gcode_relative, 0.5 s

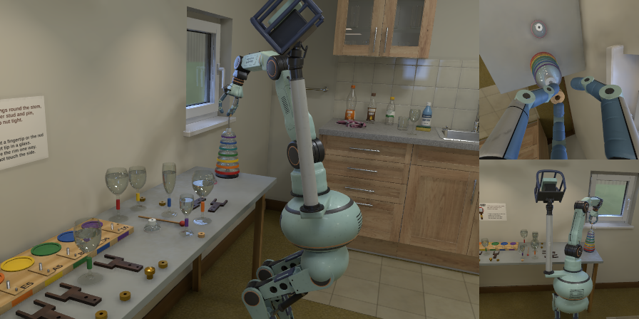R 432 -277 337, 26 9 -96, 73 -67 13, 28, tips 0 -9 148, 25 14 147, -26 14 147. Base. Camera -361 1622 611, 34 -91 -24, -93 -36 4

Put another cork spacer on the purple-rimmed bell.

G91 G1 X-0.8 Y-0.4 Z-7.9 A0.0 B0.0 C0.0 S13.5
